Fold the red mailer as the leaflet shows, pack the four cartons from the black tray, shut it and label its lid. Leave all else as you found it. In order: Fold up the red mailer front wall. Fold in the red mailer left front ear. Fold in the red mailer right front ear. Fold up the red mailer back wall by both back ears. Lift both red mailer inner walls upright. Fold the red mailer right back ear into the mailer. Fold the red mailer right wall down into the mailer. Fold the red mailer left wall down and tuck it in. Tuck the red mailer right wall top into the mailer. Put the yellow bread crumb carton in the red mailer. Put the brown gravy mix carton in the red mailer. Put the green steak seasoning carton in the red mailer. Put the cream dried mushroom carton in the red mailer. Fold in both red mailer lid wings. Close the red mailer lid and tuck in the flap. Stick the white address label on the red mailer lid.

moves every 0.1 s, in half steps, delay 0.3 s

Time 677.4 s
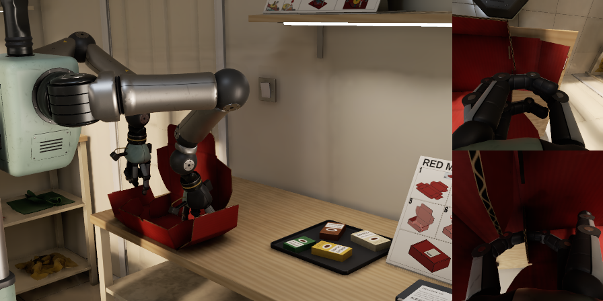C514 R482659676525593527433496574000t500489628i523587641m500504631r477583643e499549606 L423640720489599511435485574031t500498634i523522598m500449646r477522598e380531748

L501560496
L502562498t500501501
L502552498
Rm500471466 L504538499
L509526502
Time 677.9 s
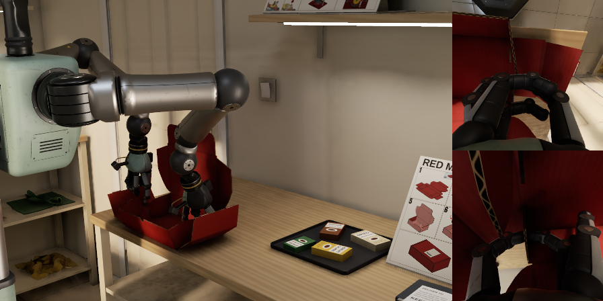C514 R482659676525593527433496574000t500489628i523587641m500504631r477583643e499549606 L424650719489599511435484574031t500498634i523522598m500449646r477522598e384538748

L513520506
L516522507t500498496i500498504e518508488
L516522511t500500497i500497507e515510491
L514518510t500499498i500496509
Lt500500501i500495509
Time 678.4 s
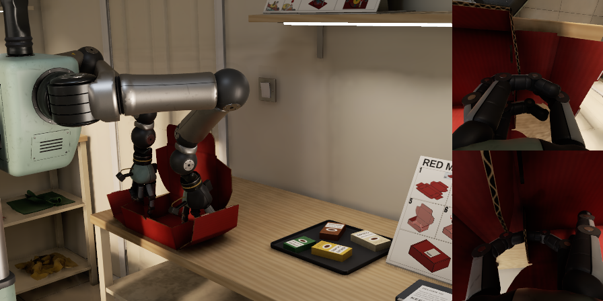C514 R482659676525593527433496574000t500489628i523587641m500504631r477583643e499549606 L428658721489599511435485574031t500498634i523523595m500449646r477522598e387543746

L501508504t500500502r500499503
Lt500501502i500497503r500498505
Lt500501502i500500499r500497506
Li500502494r500496508
Rt500510496m500477478r500504498 Li500504490r500495509
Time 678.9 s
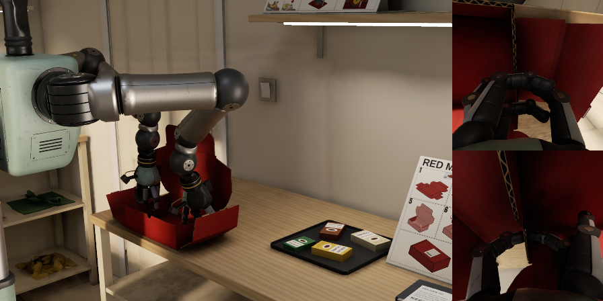C514 R482659676525593527433496574000t500489629i523587641m500504631r477583643e499549607 L430659722490599511435485574031t500498634i523519602m500449646r477523596e387544746

Rt500503499m500492494r500501499 L498506500i500505489r500495510
Rt500499500m500500501r500499500 L498504500500500502500
Rm500501500r500499501
R498500498t500499500m500501500 Li500497508r500500498
R498484500t500499500m500501500 Li500495513r500500495
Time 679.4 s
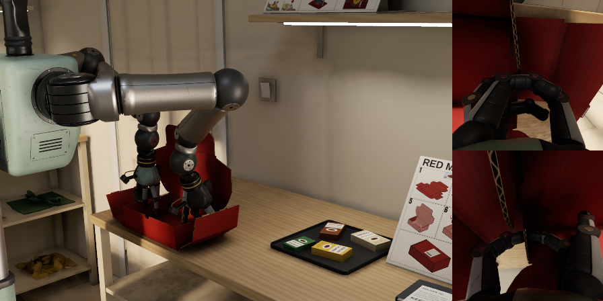C514 R481659676525593527433497574000t500488629i523587641m500505631r477583643e499549607 L429659722491599512435485574032t500499635i523524590m500449646r477522600e387543746

R494466503t500496500i500503498m500504500r500502499 Li500495513r500501494
R490454502t500492500i500508495m500511499r500509494 Li500494513r500500496
R484450499t500489501i500511492m500513499 Li500493511r500500501
R475444497t500488500i500510492m500513499r500512491e495462507 Li500495507r500499506
R471444497t500488500i500507494m500511500r500508494e494458509 Li500498500r500497510
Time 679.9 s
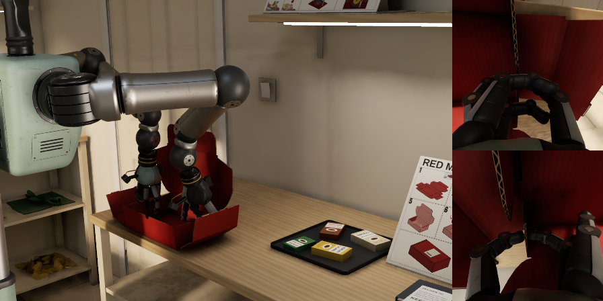C514 R481652676525593527433497574011t500483629i523592638m500512631r477588640e499545606 L430659723490599511435485574032t500499635i523520602m500449646r477523592e387543746

R479466498t500490499i500506494m500510500 Li500501493r500495512
Rt500494500i500507494r500504497
Ri500507494r500504497
Rt500500501i500504496r500504497 Li500500498r500501496
Rr500504496 Li500500498r500502493
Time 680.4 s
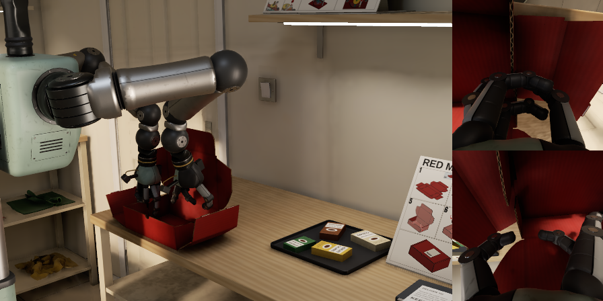C514 R476643676525593527433497574040t500469628i523599632m500527630r477596635e498538607 L430658722490599511434485574032t500499635i523519598m500449646r477521600e387543746

Rr500504496 Li500500497r500503491
R498498500t500501500i500501499 Li500500498
R498498500 Lr500501500
Lr500499507
hold
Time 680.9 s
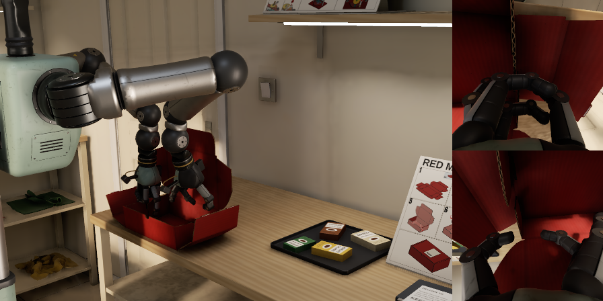C514 R476643676525593526433497574040t500470629i523602629m500528630r477602630e498538607 L430659722490599512435485574032t500499635i523520594m500449646r477524591e387544746

Lr500497506
Lr500495508
Rt500505505i500492507m500493503r500491507 Lr500494509
Rt500515505i500483512m500499504r500483512 L495504497r500493510
Rt500515505i500483512m500501504r500482512 Lr500493510
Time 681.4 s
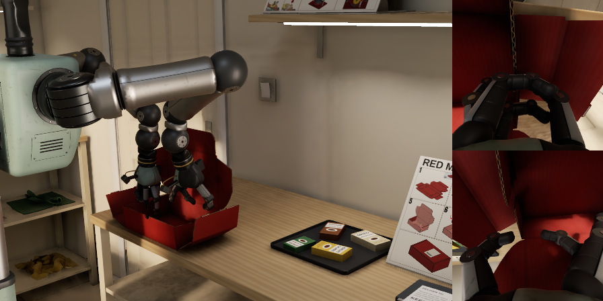C514 R476643676525593526433497574040t500470629i523602629m500528631r477602629e498538607 L430659723490599512435485574032t500499635i523519594m500449646r477523595e387544746

Rt500517502i500482511m500505504r500482510 Lr500495509
Rt500519499i500481509m500506504r500481509
Rt500519497i500481508m500505504r500480508
Rt500514498i500480507m500505504r500480506
Rt500508499i500480505m500505503r500480505
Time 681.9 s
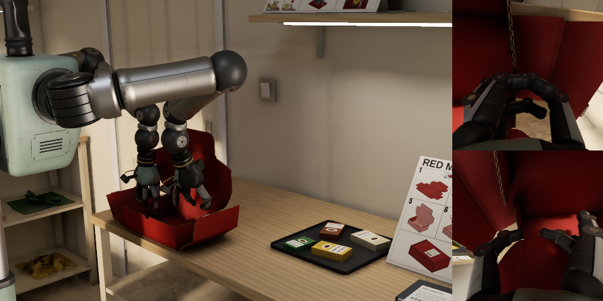C514 R476643676525593526433497574021t500491635i523576646m500530637r477575646e498538607 L430658722491599512434485574032t500499635i523520594m500449646r477520601e387543746

Rt500503501i500480504m500506503r500480504
Ri500479503m500506503r500480502
Rt500498503i500479501m500506503r500480501
Rt500494506i500479500m500506502r500480500
Rt500495506i500480499m500506502r500480498
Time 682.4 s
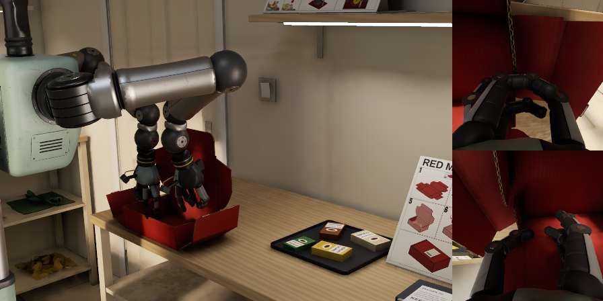C514 R476643676525593526433497574019t500501636i523549653m500538642r477548653e498538607 L430658722491599512434485574032t500499635i523520594m500449646r477520601e387543746

R504490489498498509500i500480497m500506502r500480497
R514470467492496532500i500480496m500506502r500480496
R524454444491494549500i500481495m500505502r500481494 L497506496
R532454435498494553500i500481493r500481493
R541464429508494551500i500482492r500482492
